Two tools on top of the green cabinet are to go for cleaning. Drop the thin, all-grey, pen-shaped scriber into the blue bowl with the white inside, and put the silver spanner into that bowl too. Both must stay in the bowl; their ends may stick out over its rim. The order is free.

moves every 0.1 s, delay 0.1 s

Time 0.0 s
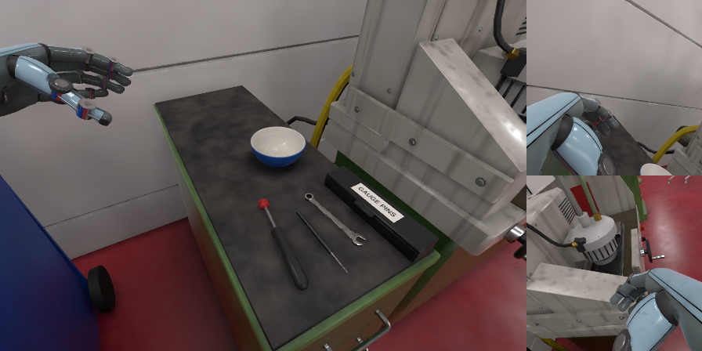C541 R590521314440554560580542543108t516523626i525655627m507655627r489656622l472656603e623522219 L446539340584552516517503402108t516477626i525345627m507345627r489344622l472344603e375545236

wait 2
Lr500512503l500503502
Lr499547501l502530515
Li501500500r500579478l507571508
Lr501575450l509587473
Lr501544452l504560449
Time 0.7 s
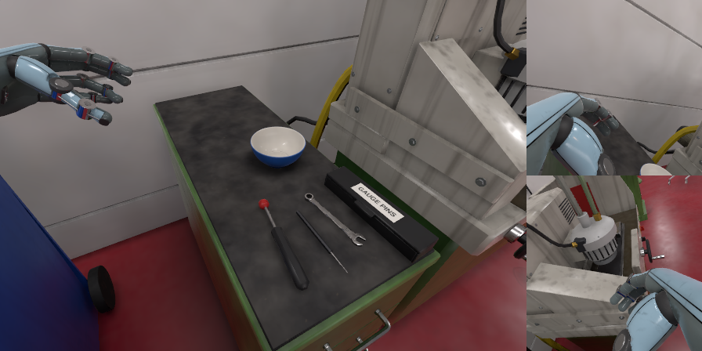C541 R590521314440554560580542543108t516523626i525655627m507655627r489656622l472656603e623522219 L446539340584552516517503402108t516477626i525345627m507345627r488393622l475378618e375545236

Lr502514472l502524457
Lr501502495l501503481
Lr501501497l502500497
Ll501500497
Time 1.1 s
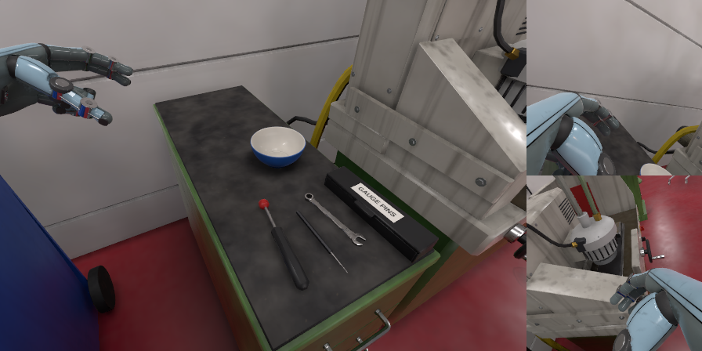C541 R590521314440554560580542543108t516523626i525655627m507655627r489656622l472656603e623522219 L446539340584552516517503402108t516477627i526345627m507345627r490437574l479439569e375545236

Rt505503501i500503499m500501500 Ll501500497
Rt532523501i501514493m500509499r500504499 Lr500500498
Rt558555486i502527485m499534491r498516495l497504496 Ll501500497
Rt557581460i503537473m498548480r495537481l492508492
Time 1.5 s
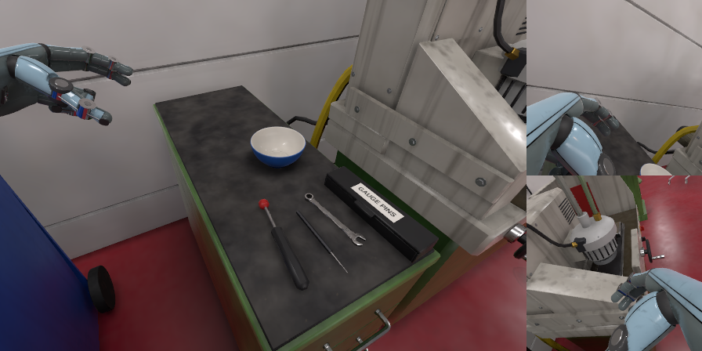C541 R590521314440554560580542543108t536535629i526664623m507661627r489658622l472656603e623522219 L446539340584552516517503402108t516477626i526345627m507345627r491437572l479439565e375545236

Rt520589439i503530473m498543475r493538475l487514483
Rt484568446i501516482m499526478r494529475l487517478 Ll501500499
Ri501509486m500512486r497513485l491512483
Rt487511492i501504495m500503495
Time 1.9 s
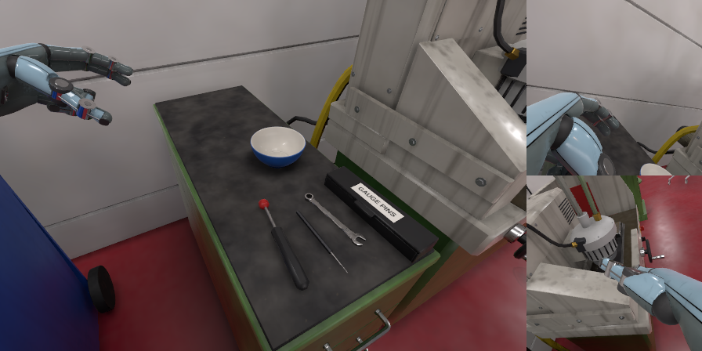C541 R590521314440554560580542543056t570633565i528699595m505712600r481701595l459670586e623522219 L446539340584552516517503402108t516477626i526345627m507345627r491437571l479439564e375545236

Rt494499506i502496507m500473525r500492510l499499500
Rt493492516i503482523m500398539r503441540l502476523
Rt484487520i503476527m501357493r508377522l514418530
Rt477485516i501473525m501384448r509371466l522391489
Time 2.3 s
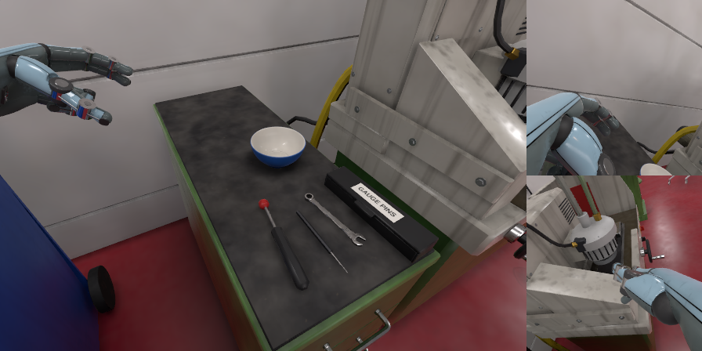C541 R590521314440554560580542543019t557634573i531691606m505647637r483668622l458659597e623522219 L446539340584552516517503402108t516477626i526345627m507345627r491437571l479439563e375545236

Rt482489509i500482515m501448441r505417437l516415454
Rt490494503i500489509l510466448
Rt497496503m500498491l503495475
R500500500t498498501m500500493r500500492l502499492
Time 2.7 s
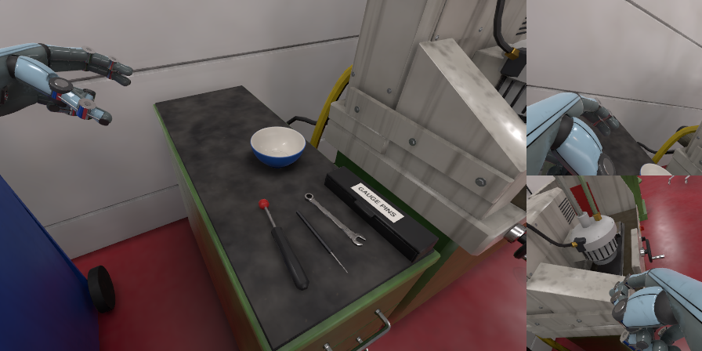C541 R590521314440554560580542543000t536621585i532668626m506562576r490558570l478558562e623522219 L446539340584552516517503402108t516477626i526345627m507345627r491437571l479439563e375545236

Rm500501494r500500494l501500497
Rt499500501r500501496 L502501502500501503500
Rt499500500r500500498 L506502505499504508500
L511504509499507514500
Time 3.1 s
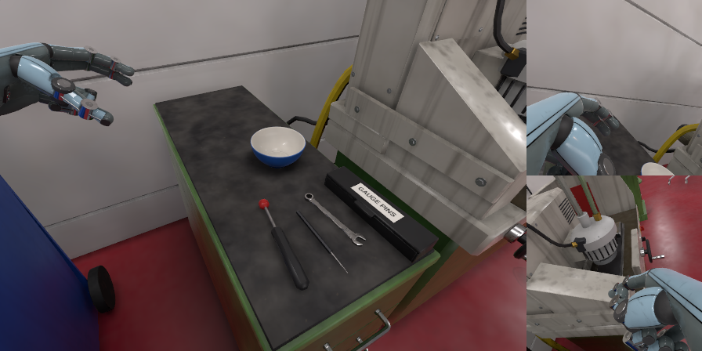C541 R590521314440554560580542543000t535619586i532667627m506563569r491558564l479558557e623522219 L447540340582555515516503401108t516477626i526345627m507345627r491437571l479439563e375544237

Rt500500499 L516506511499509518500e503469527
L521508513498512522500e505462532
L525510514498515524500e509462537
L529511513498516525500e514462540
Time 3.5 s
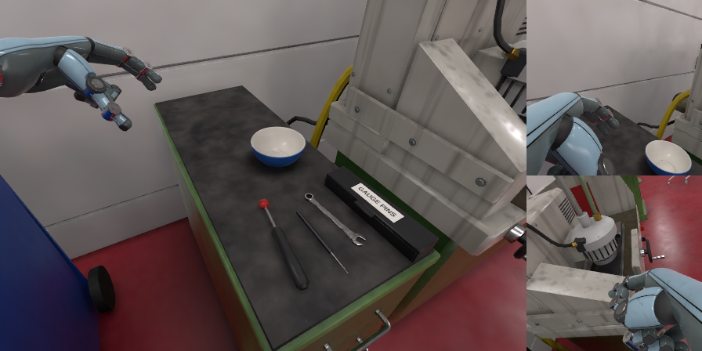C541 R590521314440554560580542543000t534619586i532667627m506563569r491558563l479558557e623522219 L454544345564577501498503400108t516477626i526345627m507345627r491437571l479439563e376532248

L532513511498517524500e519465542
L534514508498519522500
L533514506499518520500
L529513504499516517500
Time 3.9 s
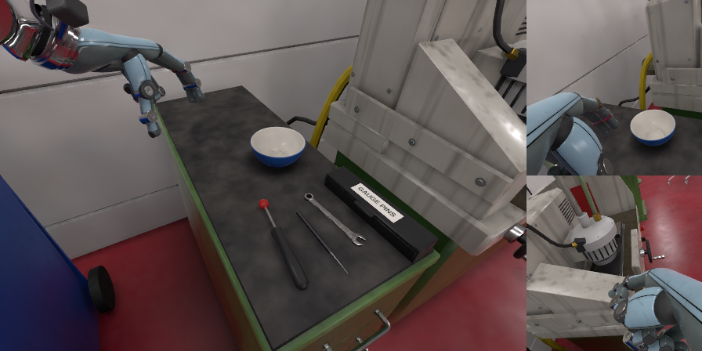C541 R590521314440554560580542543000t534619586i532667627m506563569r491558563l479558557e623522219 L466551349531594485471494405108t516477626i526345627m507345627r491437571l479439563e384517266

L524510501499513513500
L517507500499509508500
L509504500500505504500
hold
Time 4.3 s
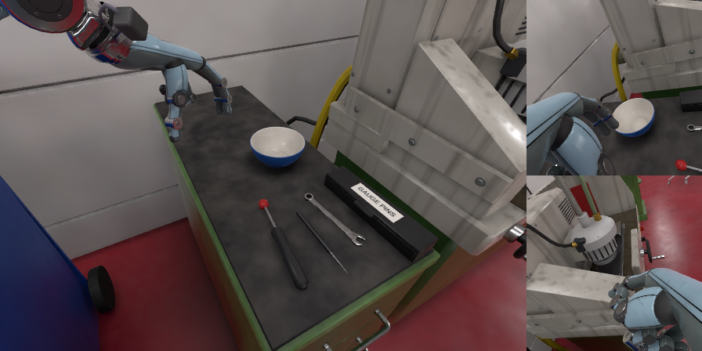C541 R590521314440554560580542543000t534619586i532667627m506563569r491558563l479558557e622522219 L475555349511597479456486411108t516477626i526345627m507345627r491437571l479439563e393509277

hold
hold
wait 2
L499500500
L498500500
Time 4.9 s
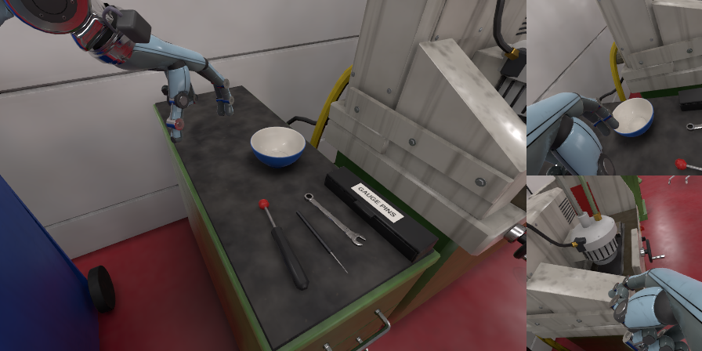C541 R590521314440554560580542543000t534619586i532667627m506563569r491558563l479558557e623522219 L475556349510597480455486412108t516477626i526345627m507345627r491437571l479439563e394509278

L497499500
L496499500501501501500
L495498500502501502500
L494498500
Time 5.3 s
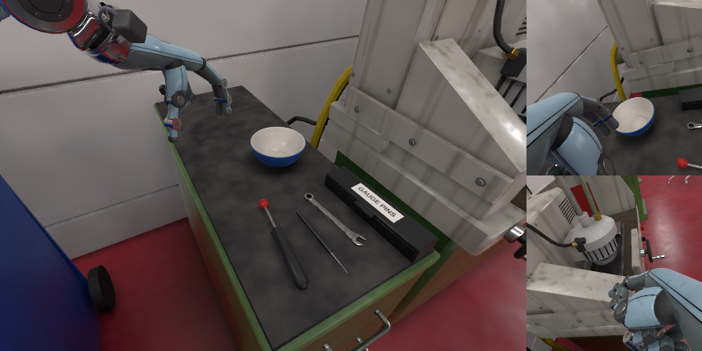C541 R590521314440554560580542543000t534619586i532667627m506563569r491558563l479558557e623522219 L474555349509598480455487412108t516477626i526345627m507345627r491437571l479439563e393509277

L492498501502501501500
L491499501502501501500
L491499501502501501500
L491499501502502501500
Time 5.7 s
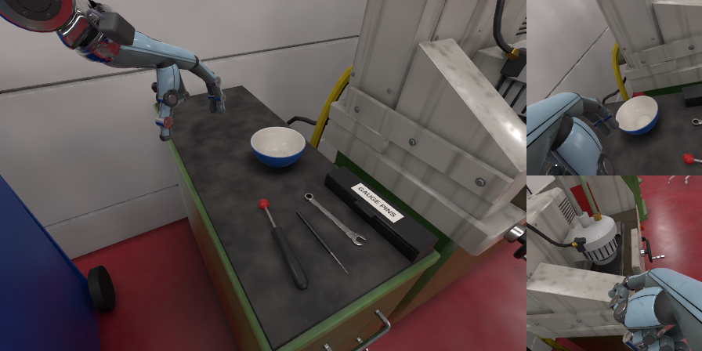C541 R590521314440554560580542543000t534619586i532667627m506563569r491558563l479558557e623522219 L470555350508598483454488412108t516477626i526345627m507345627r491437571l479439563e391510276

L491499501502502501500
L492500500502502501500
L493501500502503501500
L494502500502503500500
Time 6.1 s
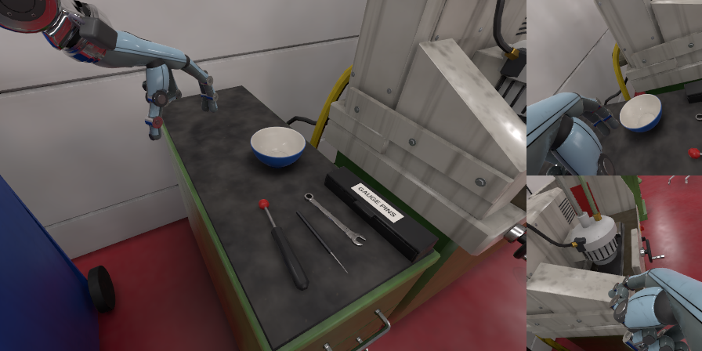C541 R590521314440554560580542543000t534619586i532667627m506563569r491558563l479558557e623522219 L467555350506599486452490413108t516477626i526345627m507345627r491437571l479439563e389512274

L496502501502504500500e494507499
L498503501502505500500e495509501
L501503501502505499500e495511503
L503503499501506499500e496511505
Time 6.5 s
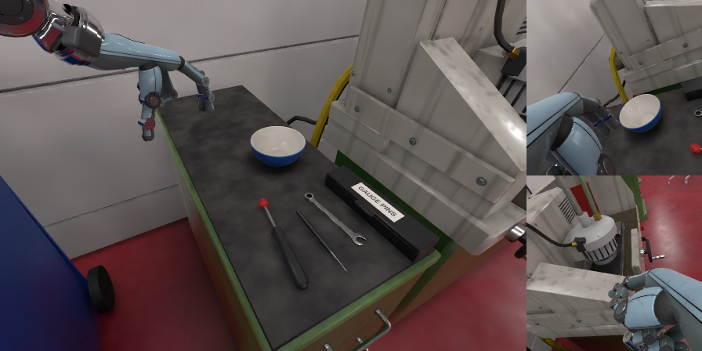C541 R590520314440554560580542543000t534619586i532667627m506563569r491558563l479558557e622522219 L464555351504599489447493416108t516477626i526345627m507345627r491437571l479439563e388514272

L507506499501508499500e498513508
L511508499501509499500e499514509
L512506499502508499500e500510507
L513504498502508500500e502509510
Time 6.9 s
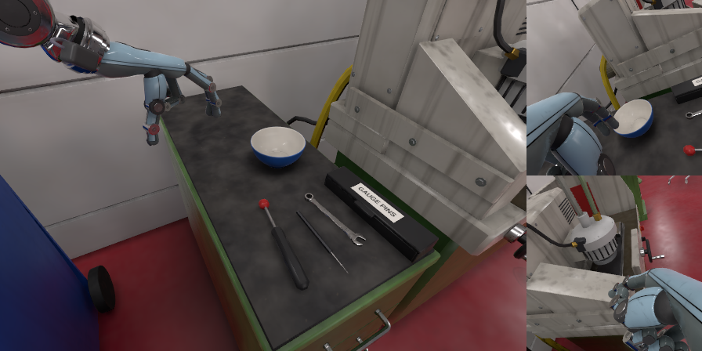C541 R590521314440554560580542543000t534619586i532667627m506563569r491558563l479558557e623522219 L467558351505599490438495422108t516477626i526345627m507345627r491437571l479439563e387519275

L515503498501508500500e503506511
L516503498501508500500e504504511
L517503497502509500500e504503510
L517502496502509500500e504504510
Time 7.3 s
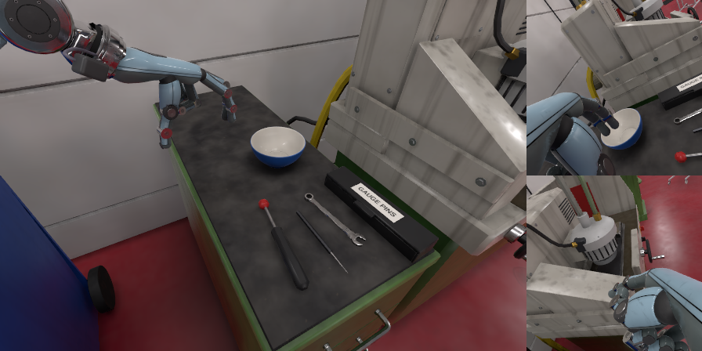C541 R590521314440554560580542543000t534619586i532667627m506563569r491558563l479558557e623522219 L473560350503600491429496430108t516477626i526345627m507345627r491437571l479439563e388522279

L517501495502508500500e505503510
L517502495502508501500e506499510
L516501495502508501500e506497509
L515500495502507501500e506498509
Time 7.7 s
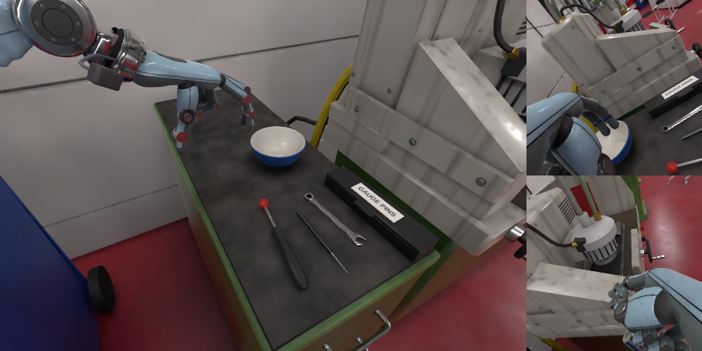C541 R590521314440554560580542543000t534619586i532667627m506563569r491558563l479558557e623522219 L481561348501600494420497440108t516477626i526345627m507345627r491437571l479439563e390523284

L513500496501507501500e505498508
L511500496501506501500e506495507
L509500496502505501500e504495504
L508500496502504501500e504499505
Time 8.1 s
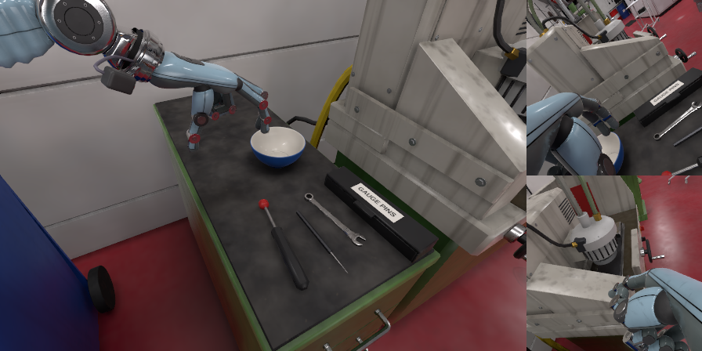C541 R590521314440554560580542543000t534619586i532667627m506563569r491558563l479558557e623522219 L487561346499600496414497449108t516477626i526345627m507345627r491437571l479439563e393522288

L506500497501503501500e503499504
L504500498500502501500e503497503
L502499499
L501499500500501500500
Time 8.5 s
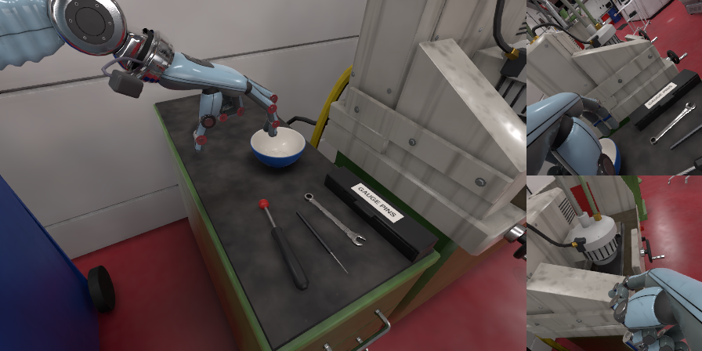C541 R590521314440554560580542543000t534619586i532667627m506563569r491558563l479558557e623522219 L489561345497600498412496453108t516477626i526345627m507345627r491437571l479439563e395521290

hold
hold
R499504499501497498500 L502502499t500498500i500502500m500502500
R497509498501493496500 L505505498t500492502i500512500m500512500
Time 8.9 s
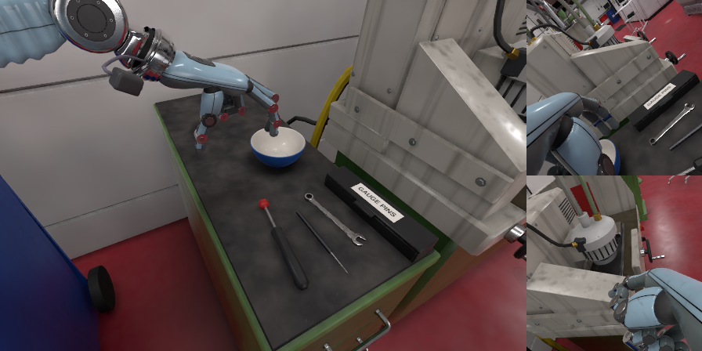C541 R590521314440554560580542543000t534619586i532667627m506563569r491558563l479558557e623522219 L490561345497600498411496454108t516477626i526345627m507345627r491437571l479439563e395521290

R495513496502490493500 L507506497t500490502i500512500
R493516496503487491500 L508506497t500489500i500512500m500512500
R491518496503485490500 L510508497t500489499i500512500m500512500
R491519496503485490500 L512510496501500500500t500490499i500512500m500512500
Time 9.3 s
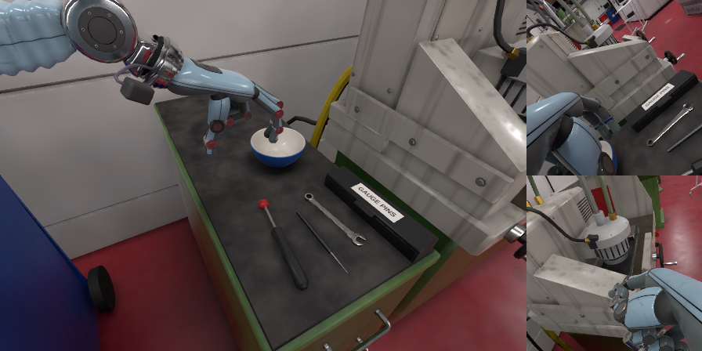C541 R588527313438558552577533555000t534619586i532667627m506563569r491558563l479558557e622523210 L492563344497600498411496454094t516467628i526357627m506357627r491437571l479439563e396522292

R492519496503486491500 L513511496i500512500m500512500
R493519496503486491500 L513511496i500512500m500512500
R492519496503486491500 L513511496t500495499i500512500m500512500
R492519496503486491500 L512510496t500492500i500512500m500512500
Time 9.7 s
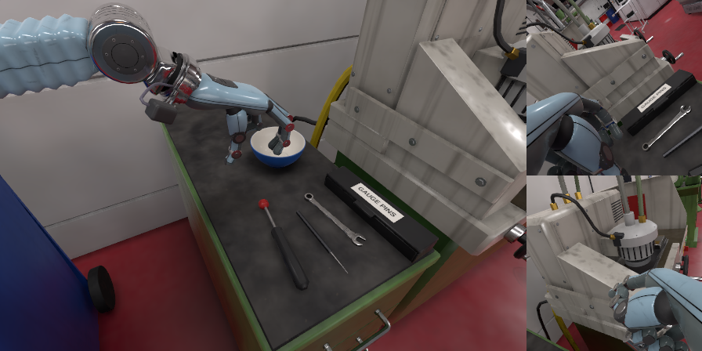C541 R584536311436565541566519573000t534619586i532667627m506563569r491558563l479558557e624535207 L498568343497600498411496454069t516458628i526373627m506372627r491437571l479439563e398524295

R492519496503486490500 L513510496t500488500i500505500m500505500
R491518495503485490500 L513511496t500488500i500505500m500505500
R492518496502485491500 L513511496t500488499i500503500m500504500
R491519496502486491500 L512511496i500501500m501500500
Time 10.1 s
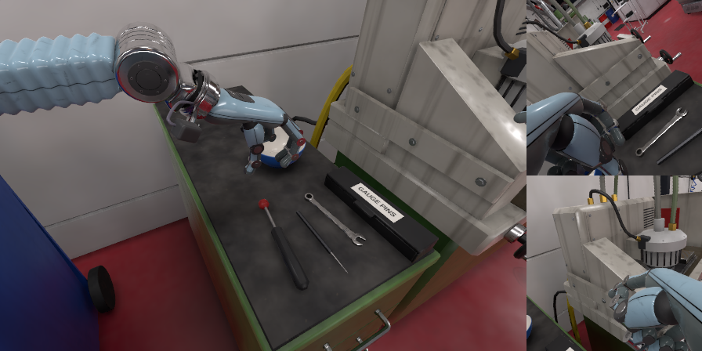C541 R581544308439573530550506586000t534619586i532667627m506563569r491558563l479558557e623548205 L504573341497600499411496454047t516447628i526383627m506383627r491437571l479439563e401527299

R491519496503486490500 L512511496t500496500i500504500m500503500r500500499l501500498
R491519495503486490500 L512511496t500496500i500501500m500501500r500500501l501500499
R491519495503486491500 L512511496t500495500i499503500m500504500r500500499l501500499
R491519496503485491500 L513511496t500489499i499506499m500506499r500500496l501500497
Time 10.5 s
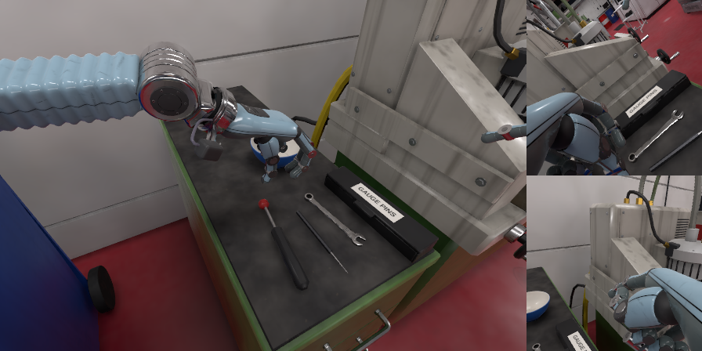C541 R577553306445581520530497595000t534619586i532667627m506563569r491558563l479558557e622557203 L509578340497600499411496454036t516439627i526387627m507386627r491437571l479439562e405531303

R491519496503485490500 L513511496t500500499i500501500m500501500r499500500l501500500
R490519495503486490500 L512511496t500502499i501498500m500498500r500500502
R490520495502486491500 L512511496t500504500
R490520495502485491500 L512511496
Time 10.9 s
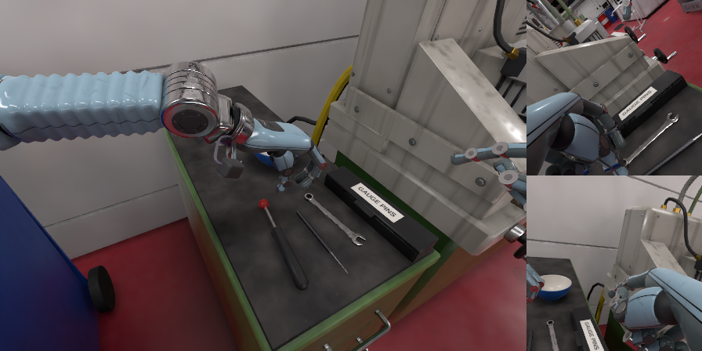C541 R574562304454588513507489599000t534619586i532667627m506563569r491558563l479558557e620563200 L515583338497600499411496454030t516435627i525389627m507388627r491437570l479440562e409535307

R491520495503485491500 L511512497i500499500
R490521495503486491500 L511512497
R489521495503486490500 L511512497
R489521494503486490500 L510513497
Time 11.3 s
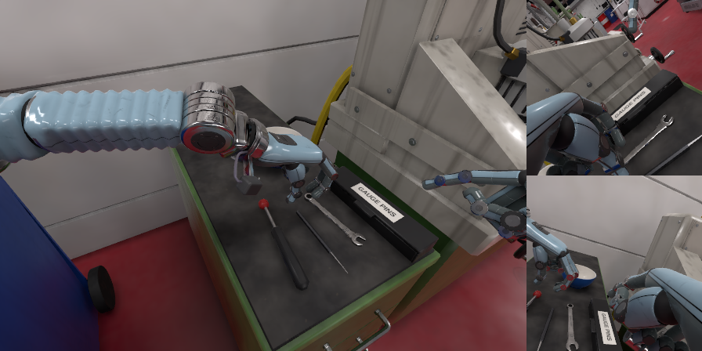C541 R570572302465593507483486598000t534619586i532667627m506563569r491558563l479558557e618567199 L520588336497600499411496454032t516436627i526387627m507387627r491437572l480440563e413540310

R489522494503486491500 L509514497e507509504
R489522494503485491500 L509514497e508508504
R489524494503485490500 L508514497
R488526494503486490500 L507515497
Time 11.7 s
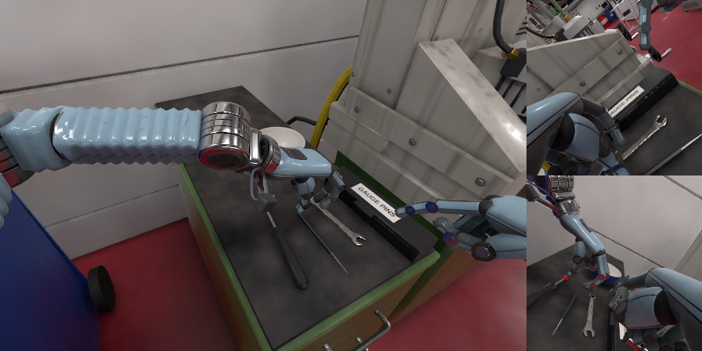C541 R565582299478597506460486591000t534619586i532667627m506563569r491558563l479558557e617570199 L524595335497600499411496454033t516436627i526387627m507387627r491437572l480440563e417544312

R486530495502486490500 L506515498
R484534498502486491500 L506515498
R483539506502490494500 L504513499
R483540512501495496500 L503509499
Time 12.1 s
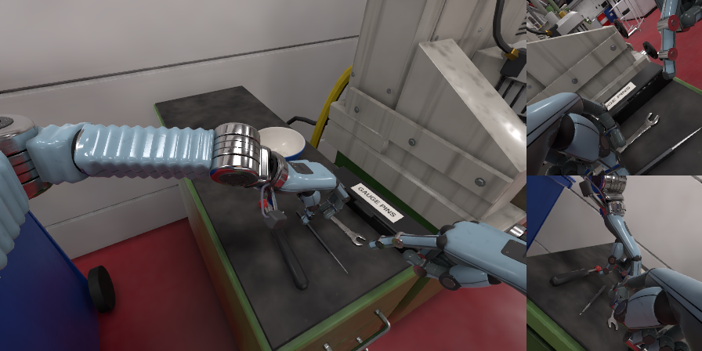C541 R560596298491599506439490579000t534619586i532667627m506563569r491558563l479558557e616574201 L527602334497600499411496454033t516436627i526387627m507387627r491437572l480440563e420550313

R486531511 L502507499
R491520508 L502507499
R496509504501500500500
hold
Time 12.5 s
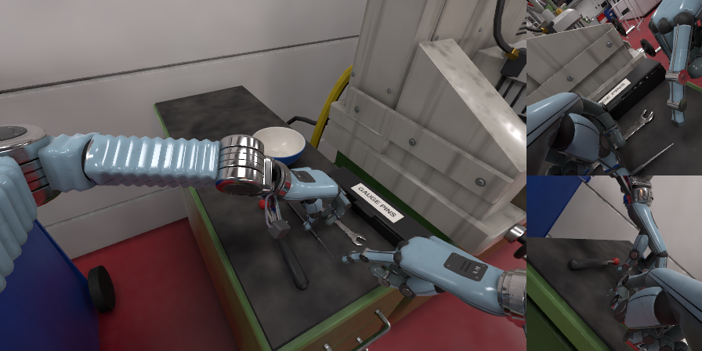C541 R554609302495600506435492576000t534619586i532667627m506563569r491558563l479558557e612582206 L529605334497600499411496454033t516436627i526387627m507387627r491437572l480440563e421553313

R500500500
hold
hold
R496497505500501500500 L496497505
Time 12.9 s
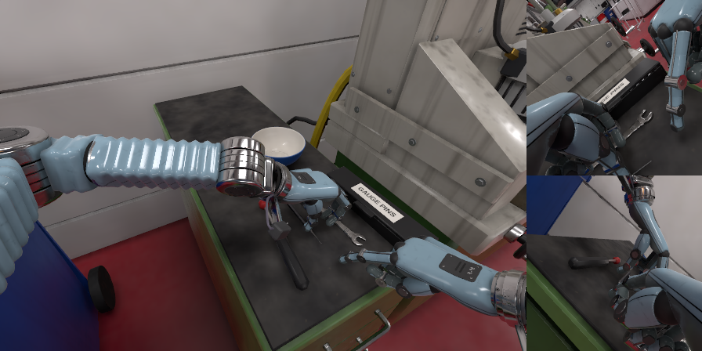C541 R554610303495600507435491576000t534619586i532667627m506563569r491558563l479558557e612582206 L529606334497600499411496454033t516436627i526387627m507387627r491437572l480440563e421553313

R491494510501503499500 L492494512t500496500i499503500m500503500r499500499l500500499
R486492516502505498500 L488493519i500503500r499500500l501500500
R482492520502506497500 L485493523t500494499i499504499m500504499r500500498l501500499
R480497523502507497500 L484498526t500499499i500501500m500501500r500500501l501500501
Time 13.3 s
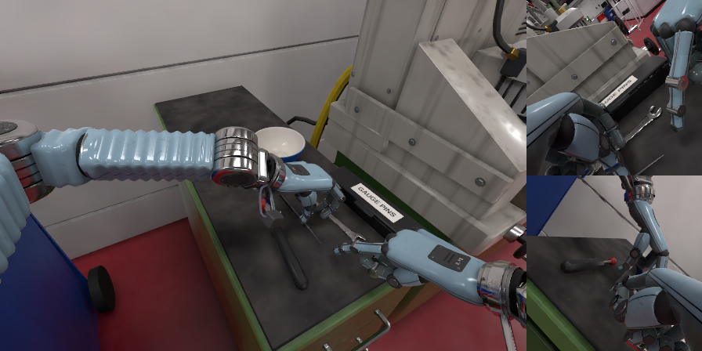C541 R551608307496600508438491578000t534619586i532667627m506563569r491558563l479558557e611585212 L526604339497600499411496454028t516433627i525389627m507389627r490437571l479439562e419550313

R481502522503506497500 L484503526
R485504517502505498500 L487505520r500500501
R490503511502503499500 L492503512t500501500
R495501505 L496502505
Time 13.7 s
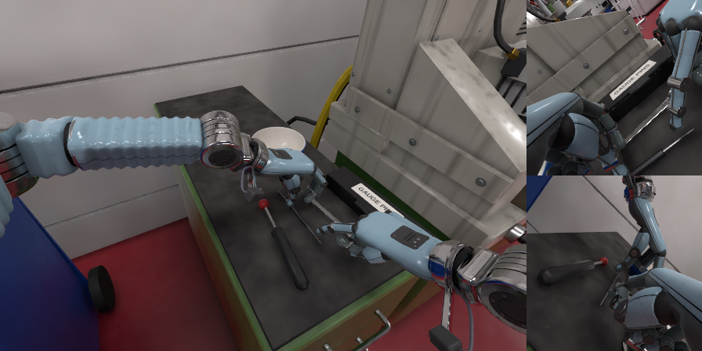C541 R543609316501599511445492583000t534619586i532667627m506563569r491558563l479558557e605592223 L519604349497600499411497454025t516431626i525390627m507390627r491437572l479440563e416547311

hold
L500500500
hold
R500500500500501500500 L500499500500500499500
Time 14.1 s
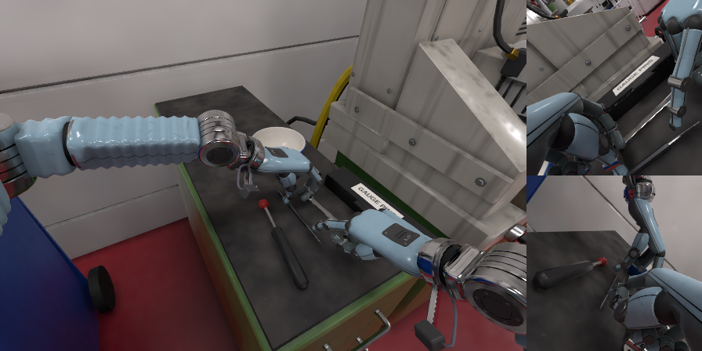C541 R542609318502599512446491584000t534619586i532667627m506563569r491558563l479558557e603593225 L518605351497600499411496454025t516431626i525390627m507390627r491437572l479440563e416547311

R500501501
R499502501500500499500 L500500499
R499501502500500499500
R499501502
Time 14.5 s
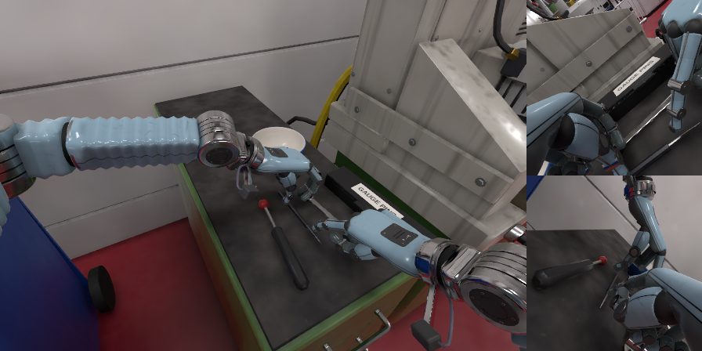C541 R542609318503599512446491584000t534619586i532667627m506563569r491558563l479558557e603593225 L518605351498600499411497454025t516431626i525390627m507390627r491437572l479440563e415547311

R499503501
R500504500
R500504500
R500504500
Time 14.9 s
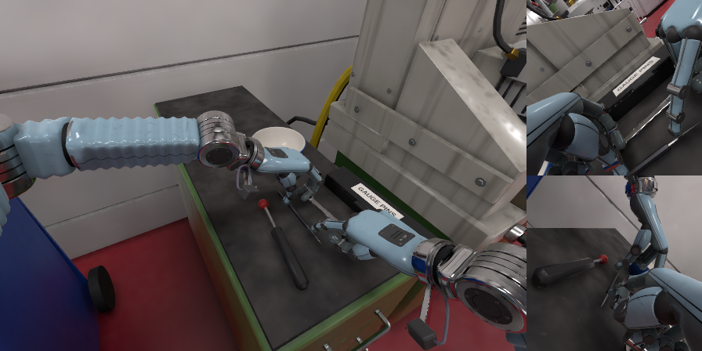C541 R542611319503599512447491584000t534619586i532667627m506563569r491558563l479558557e602594225 L518605351498600499411497454025t516431626i525390627m507390627r491437572l479440563e415547311

R500504499
R500504499
R500504500
R500505500
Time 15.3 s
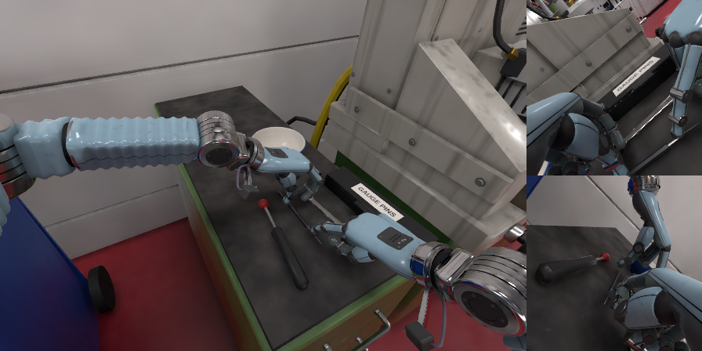C541 R542613319503599512447491584000t534619586i532668627m506563569r491558563l479558557e602594224 L518605351498600499411497454025t516431626i525390627m507390627r491437572l479440563e415547311

R500506500
R500506500i500499500
R500499500i500499500
Ri500498501
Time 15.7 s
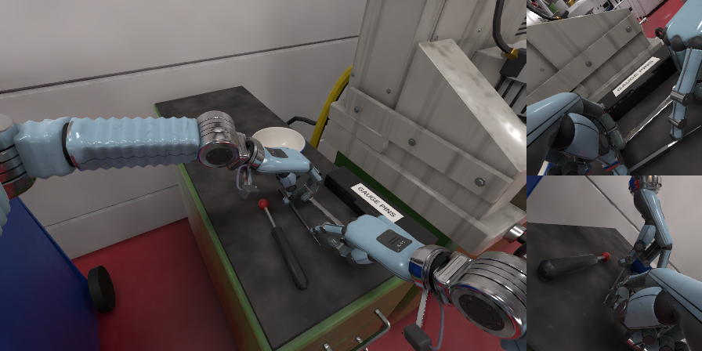C541 R542614319502599513447490584000t534619586i532669626m506563569r491558563l479558557e602595223 L518605351498600499411497454025t516431626i525390627m507390627r491437572l479440563e415547311

Ri500497501
R500500499
Ri500497501
Ri500497502
Ri500497502
R500502500i500496503
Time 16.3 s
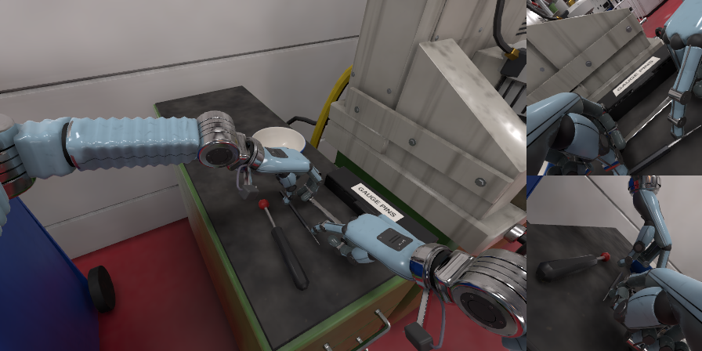C541 R542613319502599512447491584000t534619586i532667626m506563569r491558563l479558557e602595224 L518605351498600499411497454025t516431626i525390627m507390627r491437572l479440563e415547311

Ri500497502
hold
hold
L500504500500501500500
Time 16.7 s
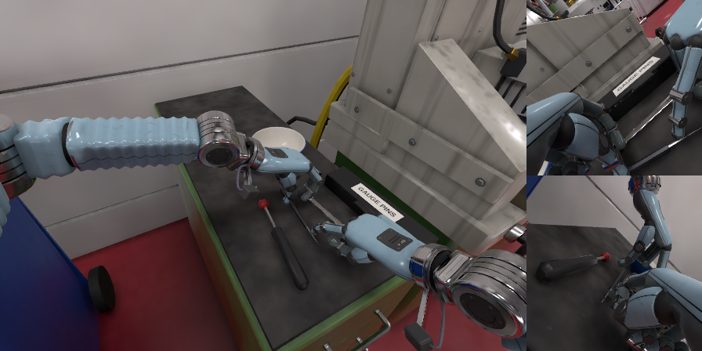C541 R542613319502599513447491584000t534619586i532666627m506563569r491558563l479558557e602595224 L518605351498600499411497454025t516431626i525390627m507390627r491437572l479440563e415547311

L500508501
Ri500498502 L499509501500501500500
L499509501500502501500
L500508501
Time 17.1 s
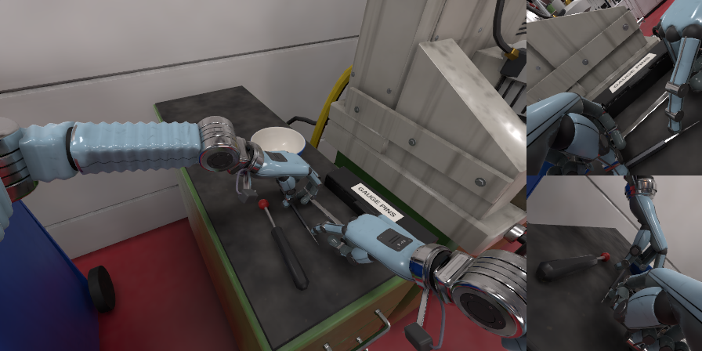C541 R542613319502599513447490584000t534619586i532666627m506563569r491558563l479558557e602595224 L518608351497600499411497455025t516431626i525390627m507390627r491437572l479440563e416548311

L500506500500500500500
Ri500499501 L500506500
L500506500
Ri501499500 L500505500
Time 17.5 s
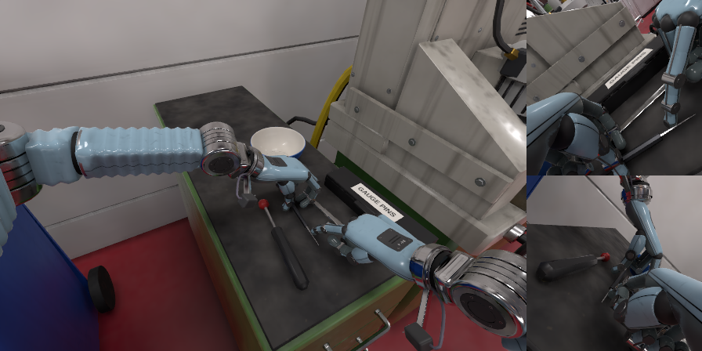C541 R542613319502599513447490584000t534619586i532667628m506563569r491558563l479558557e602595224 L518611351497600499410497456025t516431626i525390627m507390627r491437572l479440563e416550311

L500503500
hold
hold
Ri500498501 Lt500499502i500505500m500505500
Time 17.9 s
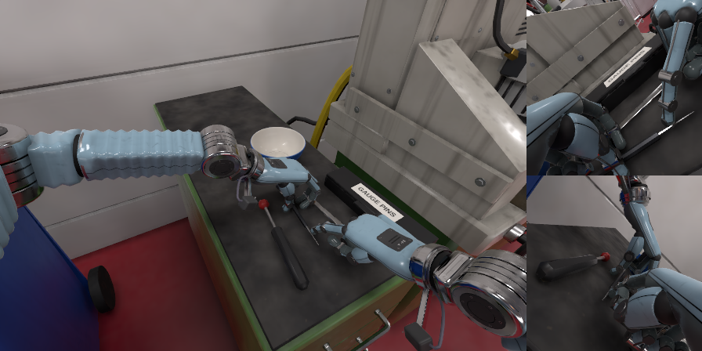C541 R542613319502599513447491584000t534619586i532667627m506563569r491558563l479558557e602595224 L518612351497600499410497456025t516431626i525390627m507390627r491437572l479440563e416551311

Lt500497500
Lt500496500m500505500
Lt500496499i500504500m500505500
Ri500497502 Li500504500m500505500
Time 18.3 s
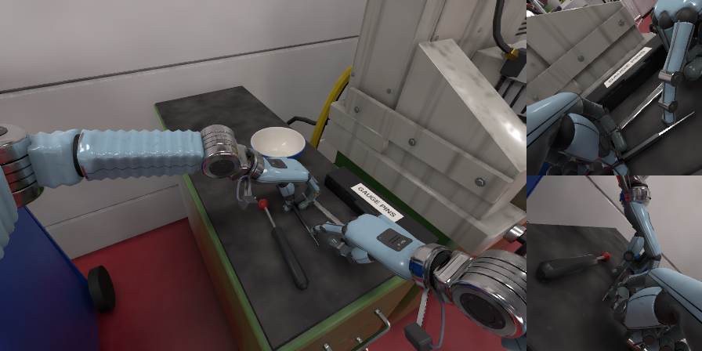C541 R542613319502599513447491584000t534619586i532667627m506563569r491558563l479558557e602595224 L519612352497600499410497456018t516428626i525395627m507394627r491437572l479440563e416551311

Li500504500m500505500
Li500504500m500505500
Lt500495499i500504500m500505500
Lt500495500i500504500m500505500
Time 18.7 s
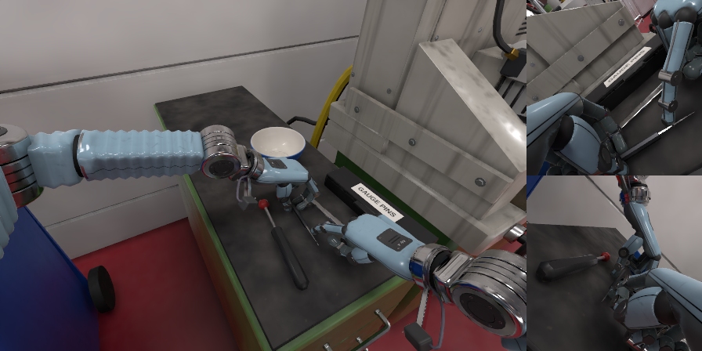C541 R542613319502599513447491584000t534619586i532667627m506563569r491558563l479558557e602595224 L518612351497600499410497456009t517425626i525400627m507400627r491437572l479440563e416551311

Lt500497500i500504500m500499500
Lt500499499i500501500m500501500r500500499l501500499
Lt500495497i499503499m500504498r500500497l501500497
Lt501491496i499505499m499507498r500501496l501500496
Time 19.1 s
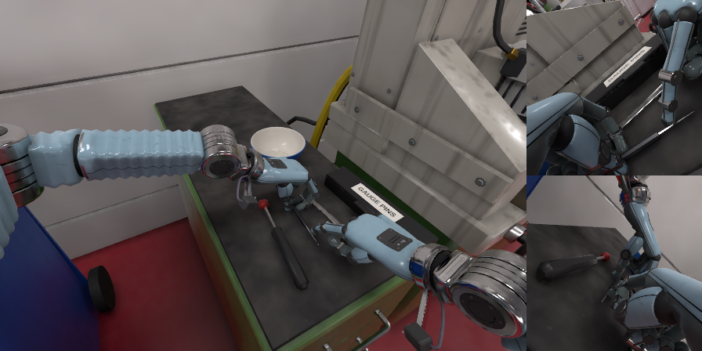C541 R542613319502599513447490584000t534619586i532667627m506563569r491558563l479558557e602595224 L518612351497600499410497456007t516424627i526402627m507400627r491437572l480440563e416551311

Lt501490496i499505498m499507497r500500496
Lt501490497i499506499m499507498r499500496l501500496
Lr499500496
Li499505499r499500496l501500497
